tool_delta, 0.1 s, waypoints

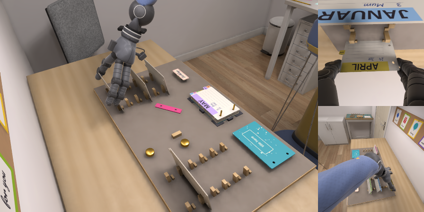R -193 476 635, -50 81 -31, 45 -7 -89, 149, tips 0 -89 176, 15 76 180, -15 88 178. Base. Camera 571, -2 67 75, 100 3 0

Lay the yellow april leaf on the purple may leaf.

R500500500500500500484t500504501i500495500m500500500 B500500500
